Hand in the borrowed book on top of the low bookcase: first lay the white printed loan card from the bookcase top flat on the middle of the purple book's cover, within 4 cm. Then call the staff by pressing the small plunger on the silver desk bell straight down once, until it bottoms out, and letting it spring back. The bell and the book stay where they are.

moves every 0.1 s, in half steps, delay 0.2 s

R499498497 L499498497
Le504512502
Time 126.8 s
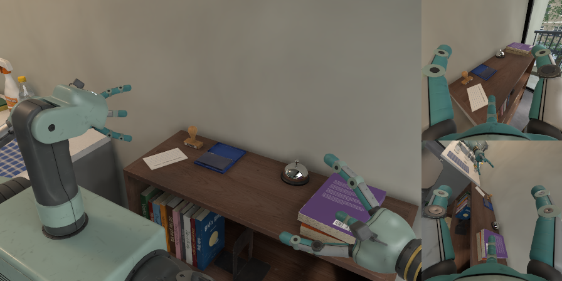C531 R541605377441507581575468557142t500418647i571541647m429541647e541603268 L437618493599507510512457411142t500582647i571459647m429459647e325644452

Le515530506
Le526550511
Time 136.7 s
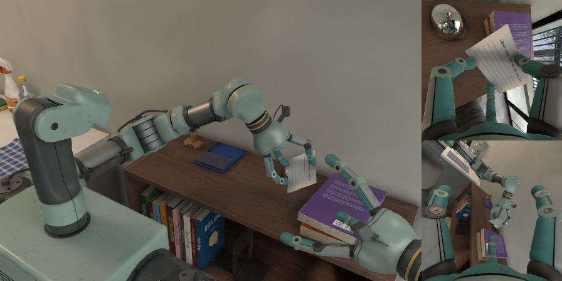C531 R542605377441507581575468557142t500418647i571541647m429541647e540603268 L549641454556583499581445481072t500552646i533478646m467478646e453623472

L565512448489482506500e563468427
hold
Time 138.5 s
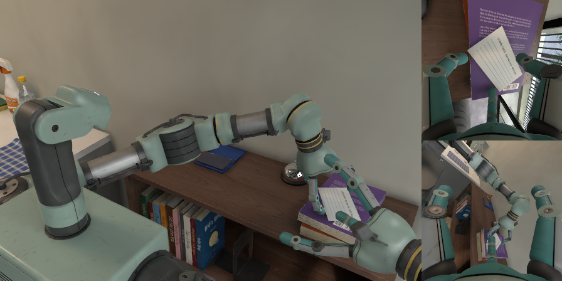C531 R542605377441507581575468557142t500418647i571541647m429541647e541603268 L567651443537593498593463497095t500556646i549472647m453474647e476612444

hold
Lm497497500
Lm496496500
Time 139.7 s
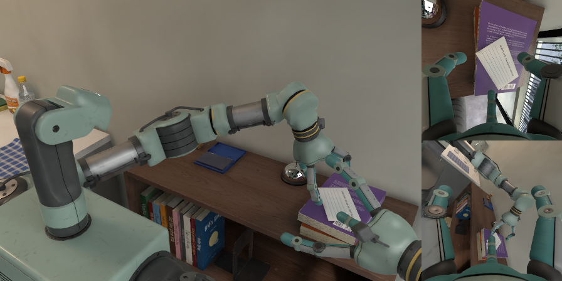C531 R542605376441507581575468557142t500418647i571541647m429541647e541603268 L565644449539592504592461505102t500558647i550471647m447469647e474609447

L453480602505458489500m501501500
L452490603505458489500
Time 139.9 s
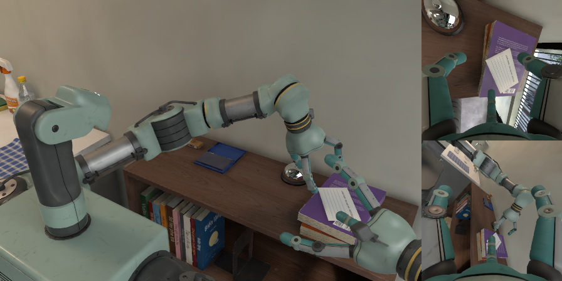C531 R542605377441507581575468557142t500418647i571541647m429541647e541603268 L562641457541591509589458515101t500558646i550471647m449470647e470608452

L452496603505458489500
L454502600505460489500
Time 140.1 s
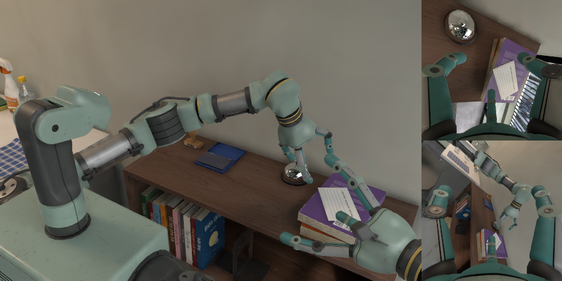C531 R542605377441507581575468557142t500418647i571541647m429541647e541603268 L558640465542589515586455524101t500558646i550471647m449470647e466607457

L459504589504464491500
L471504561503474493500
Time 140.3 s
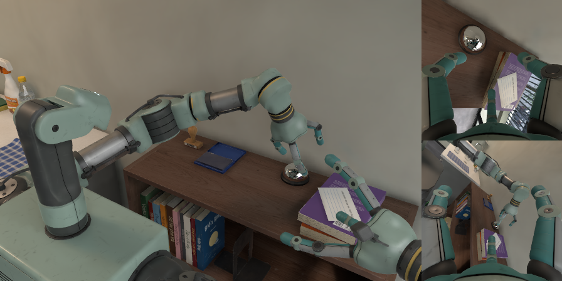C531 R542605377441507581575468557142t500418647i571541647m429541647e541603268 L556640472543588520582453531101t500558647i550471647m450470647e462608462

L483502534
hold
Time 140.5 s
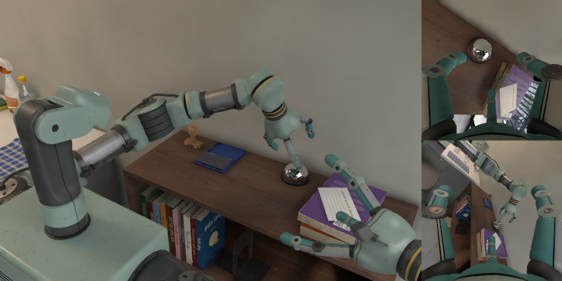C531 R542605377441507581575468557142t500418647i571541647m429541647e540603268 L552640481543586527576450541101t500558647i550471647m450471647e459609465

hold
hold
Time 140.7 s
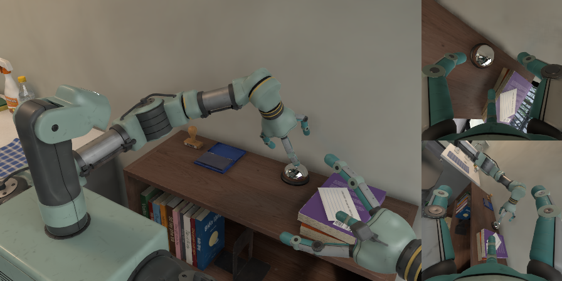C531 R542605377441507581575468557142t500418647i571541647m429541647e540603268 L551641484543586529574449543101t500558647i550471647m450471647e458609467

hold
hold
